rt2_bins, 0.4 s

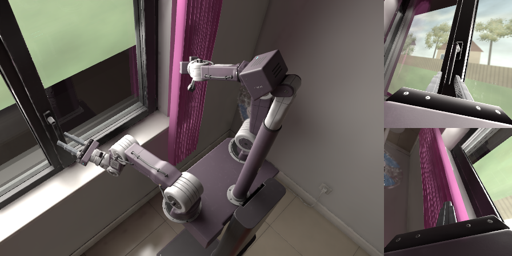R 486 -235 1488, 67 -46 -59, 59 81 4, 0. L 654 349 1262, 84 43 34, 46 -89 0, 38. Camera -238 564 2425, 39 -47 -79, -69 -71 9

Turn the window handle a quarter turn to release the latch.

0 91 86 137 152 154 105 61 141 134 133 128 128 129 255
